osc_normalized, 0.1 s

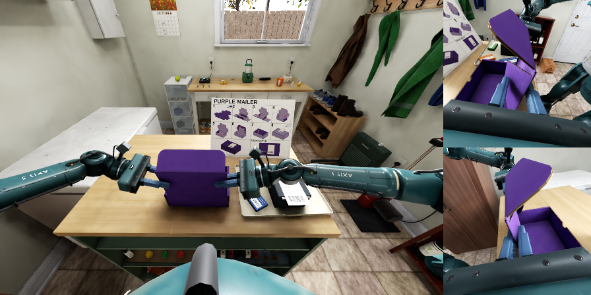R 408 -26 164, 18 93 -33, 98 -15 10, 7. L 434 136 163, -10 -94 -34, -99 14 -10, 32. Base. Camera 115 -8 539, 78 -7 -63, -9 -100 0

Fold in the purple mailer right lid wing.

[0.000, 0.000, 0.000, 0.000, 0.000, 0.000, 0.99, 0.000, 0.000, 0.000, 0.000, 0.000, 0.000, 0.98, 0.000, 0.000, 0.000]
